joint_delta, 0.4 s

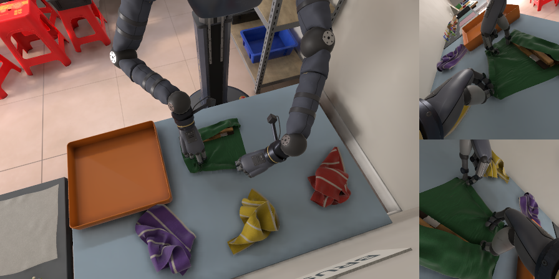R joints 0 32 -23 111 14 -65 29, 455 -225 16, -5 0 -100, 100 7 -5, 36, tips 15 22 125, 24 75 126, 7 72 126, -10 40 66, -21 39 59. L joints 59 -2 -78 33 102 -59 -68, 561 -71 21, -13 0 -99, -1 100 0, 0, tips 20 -53 122, 23 -69 125, 6 -55 124, -10 -43 56, -22 -42 50. Torso joints 765. Base. Camera 829 -262 847, -44 10 -89, 28 96 -3

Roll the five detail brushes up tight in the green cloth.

R496508507529502490501481t501514497i499491498m499492497r500500498l501500498 L500499500497500499499500t497493497i500503499m500505497r500500500l501501501 B500500500
